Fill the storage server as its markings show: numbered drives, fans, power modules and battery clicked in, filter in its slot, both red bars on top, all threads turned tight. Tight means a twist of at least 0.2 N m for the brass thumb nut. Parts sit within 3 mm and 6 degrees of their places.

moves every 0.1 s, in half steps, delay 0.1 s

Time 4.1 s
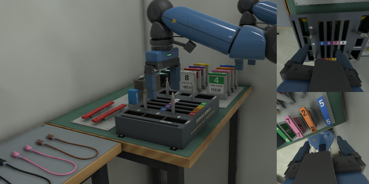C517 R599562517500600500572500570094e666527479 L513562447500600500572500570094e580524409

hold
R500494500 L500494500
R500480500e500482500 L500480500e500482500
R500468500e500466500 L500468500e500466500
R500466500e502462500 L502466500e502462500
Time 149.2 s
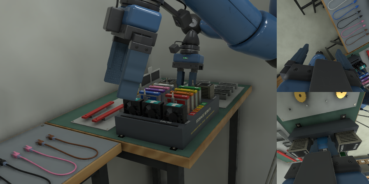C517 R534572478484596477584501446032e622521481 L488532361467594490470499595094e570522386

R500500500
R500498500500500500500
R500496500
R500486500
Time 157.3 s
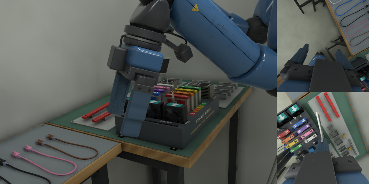C517 R507538478472596500432480571003e591524478 L488547361467594490470500595094e570536386

R496492422516422502500
R496492422516422502500
R496492422518422502500
R494490420518422502500
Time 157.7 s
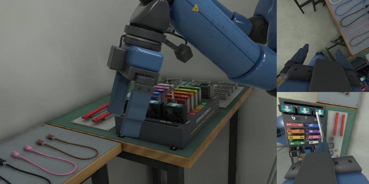C517 R506537460471596496405473517003e589523472 L488547361467594490470500595094e570536386

R494490420518422502500
R494492422518422500500
R492494422518422498500
R488506420518424492500
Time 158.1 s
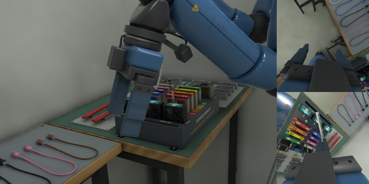C517 R504535443475596493414474457003e585519464 L488547361467594490470500595094e570536386

R484518424518428484500
R478526444516448472500
R478532462514470468500
R486552478508484478500
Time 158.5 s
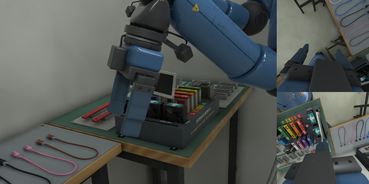C517 R501539428493600498440494420003e573506455 L488547361467594490470499595094e570536386

R496572490502490492500
R502566498
R502544500
R500522500
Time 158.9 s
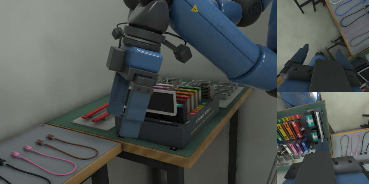C517 R499553426500600500445500416003e573506455 L488547361468594490470499595094e570536386

hold
R500500500
hold
R502500502
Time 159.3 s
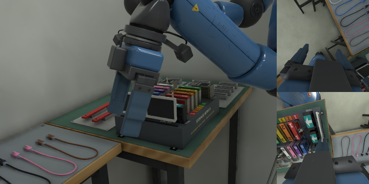C517 R499555426500600500445500416003e573506455 L488547361467594490470499595094e570536386

R502506502500498500500
R504514502
R504520500
R500524500
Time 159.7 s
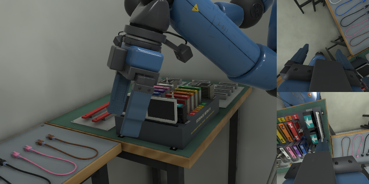C517 R500557426500600500446500416003e574507455 L488547361467594490470499595094e570536386

R500534500
R500542500
R502544500
R502542500
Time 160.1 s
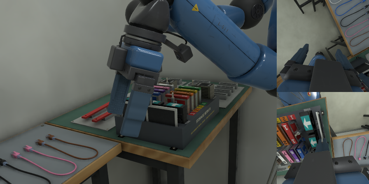C517 R500564426500600500446500416003e574507455 L488547361467594490470499595094e570536386

R502534500
R502526500
R502518500
hold
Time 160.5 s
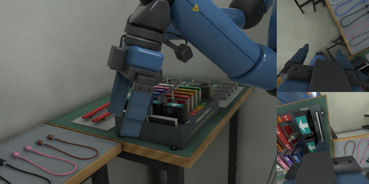C517 R500569426500600500446500416003e574507455 L488547361467594490470499595094e570536386

hold
hold
R502506500 L498500500
R502502500500498500510
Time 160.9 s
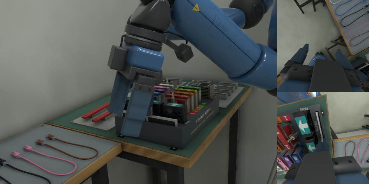C517 R500569426500600500446500416003e574507455 L488547361467594490470499595094e570536386

R502500500
hold
hold
hold
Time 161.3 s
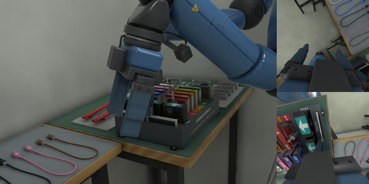C517 R500569426500600500446500416013e574507455 L488547361467594490470499595094e570536386

hold
R500496500
R500484500
R500468502500502500500
R504440506500506500500
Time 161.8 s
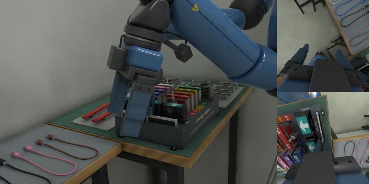C517 R500567426500600500446500416013e575508455 L488547361467594490470499595094e570536386

R508418514502512500500 L500500502
R520414534502528502500 L498498512500498500500
R532422556500546506500 L494498526502496498500
R538446568496554518500 L488500548504492496500
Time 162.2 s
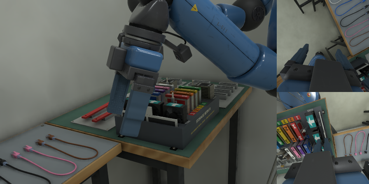C517 R503550431498600500434499425013e578512459 L487547362468594490469499595094e569536386

R538468572492556530500 L484504568506488496460
R544482578490564530500 L480508584506486496460
R548488588488572526500 L476510594506484498460
R550496594488576518500 L474514598508484498500
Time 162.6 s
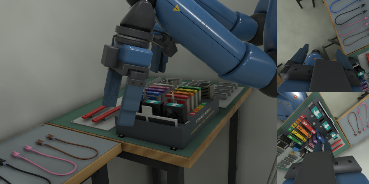C517 R512543448478597499409479463013e595526468 L483548378472595491460497592094e566536388

R552502594486578514500 L474514598510484496500
R552504596486578512500 L474514600510484496460
R554506596486578510500 L474516600510484496466
R554504596486578508500 L474516600508484494500
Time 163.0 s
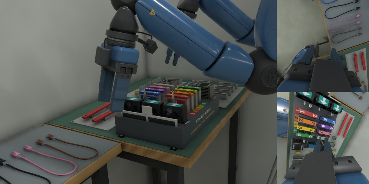C517 R523543468468595505408468521013e609533476 L478551400475597493449493586044e559535393

R554504596484576508500 L474514600508484492500
R552504596484576508500 L474514600508482490500
R552504594484576508500 L474514598506482490500
R552502594484576508500 L474514598506484490500
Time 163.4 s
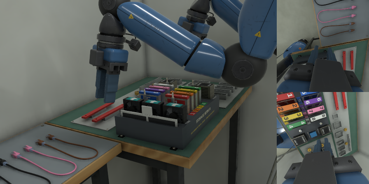C517 R535544489467594512438469572013e620535480 L472555422483598495437493577032e548531401

R554502596484576508500 L474514600506484492500
R554504596482576508500 L474514600506482494500
R554504594482576508500 L476514598506482494500
R554502594482576508500 L474514598506482492500
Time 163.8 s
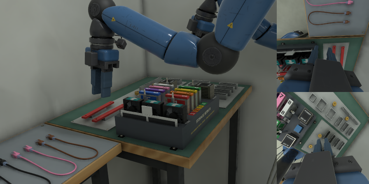C517 R547544510470594518491479597013e627536483 L466558445490599497427495568032e538524412

R552502594480576508500 L474514600506482492500
R548504590482570510500 L474516600504484494500
R542504580484562512500 L474518598504484494500
R532504556488546510500 L476520590504484494500
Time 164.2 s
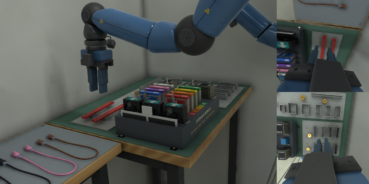C517 R558545530473594519545494589013e629536485 L461562467496600498418498558032e527512425

R518506530496524504500 L478522578504486494500
R508506512500510502500 L482524558504490496500
L488524530504494500500
L494518510502498500500
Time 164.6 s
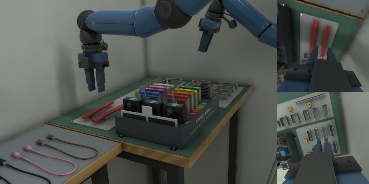C517 R561546537473594520560500580013e630536485 L457567482500600500413500549032e520498434

L498508502
hold
hold
L500502500
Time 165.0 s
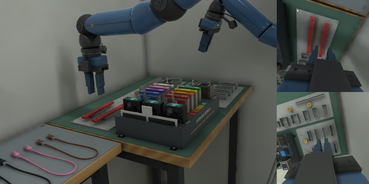C517 R561546537473594520559500580013e630536485 L456569483500600500413500549032e519497435

R500510500e500510500 L500510500e502514498
R500526500e498526500 L500526498e502532498
R500540498e500540500 L500540498e502542498
R500542500e500542500 L500542500e500544500
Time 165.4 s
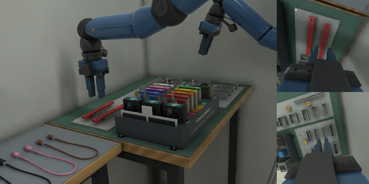C517 R561552537473594520559500580013e630542485 L456575483500600500413500549032e519502434

R500538500e498540502 L500538502e500542500
R500526500e498528502 L500526500e500530500
L500508500
hold
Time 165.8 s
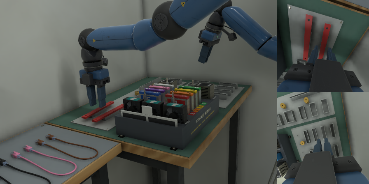C517 R561558537473594520559500580013e630548485 L456580483500600500413500549032e519509434

hold
hold
hold
L502508502
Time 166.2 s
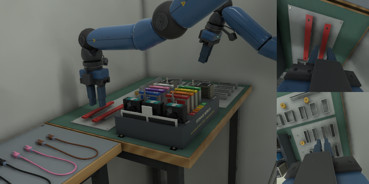C517 R561558537473594520559500580013e630548485 L456580483500600500413500549032e519508435

L502516504
L502518504
L502518502
hold
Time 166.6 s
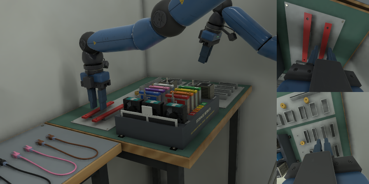C517 R561558537473594520559500580013e630548485 L457584483500600500413500549032e518506436

L500502500
hold
L500500500500498502468
hold
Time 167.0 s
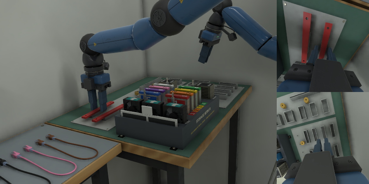C517 R561558537473594520559500580013e630548485 L457585484500600500413499549032e518506436

L502498500500500500500
hold
hold
hold
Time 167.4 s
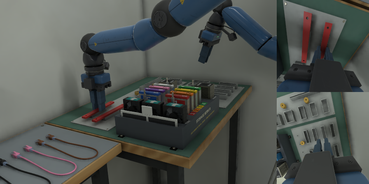C517 R561558537473594520559500580013e630548485 L457584484500600500413499549017e518507436

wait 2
R500496500 L500496500
R500484500e498486500 L500486500e498482502
R500470500e500468500 L500470500e498464502
R502456500e500458500 L500456500e500458500
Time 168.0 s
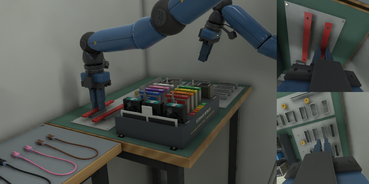C517 R561554537473594520559500580013e629544485 L457581484500600500413500549017e518503436

R502448498e496458504 L502446498e502464498
R500450498e494458504 L502448498e502464498
R500454500e496458502 L500454498e500460500
R500460500e500458500 L500462500e500458500
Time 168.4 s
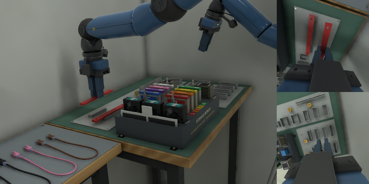C517 R561543537473594520559500580013e629535486 L457570483500600500413500549017e519495435

R500462500e500460500 L500462500e500458502
R500460500e500460500 L502460500e500460500
R502458500e498458500 L502456500e500458500
R502464500e502458498 L502462500e498454502
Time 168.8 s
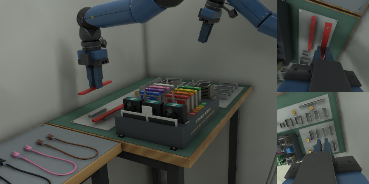C517 R561534537473594520559500580013e629526486 L457561484500600500413500549017e519486435

R502476500e506464496 L500476500e496456504
hold
hold
hold
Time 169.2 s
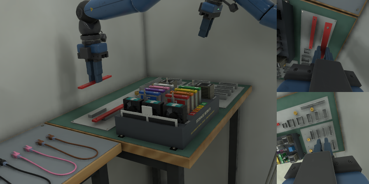C517 R561531537473594520559500580013e630521485 L457559483500600500413500549017e518480436

hold
hold
R500498498 L512494494
L526490490
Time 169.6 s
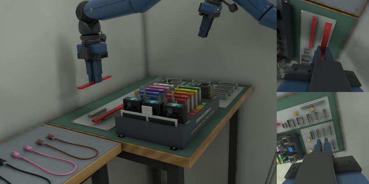C517 R561531537473594520559500580013e630521485 L457558483500600500413499549017e520483435

L546492482500502500500
L560492476
L576494468500502500500
L588492462498504498500
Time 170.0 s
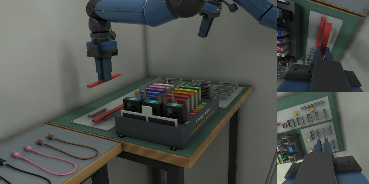C517 R561531537473594520559500580013e630521485 L470556478499600501413499550017e532499427

L596494460498504498500
L596496460
L596498460500504498500
L598496460
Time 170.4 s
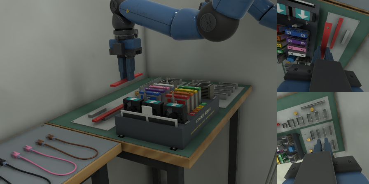C517 R561531537473594520559500580013e630521485 L491555470499600501415499552017e549512416

L590498464498504500500
L578498470
L556502478
L530506486500500498500
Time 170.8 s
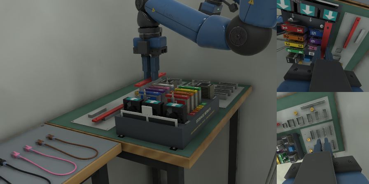C517 R561531537473594520559500580013e630521485 L508555463499600500416499554017e561518407

L512506494
hold
hold
L500500500
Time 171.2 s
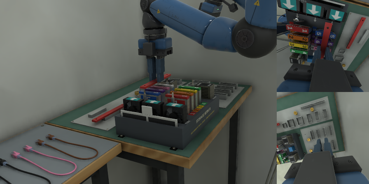C517 R561531537473594520559500580013e630521485 L509556462500600500416500554017e562519406

hold
L500500500500502500500
hold
L498502500
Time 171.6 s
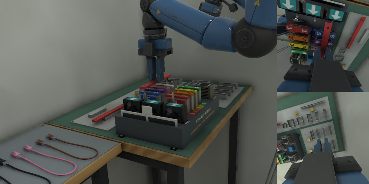C517 R561531537473594520559500580013e630521485 L509556462500600500416500554017e562519406

L500504500
L500504500
L500504498
hold
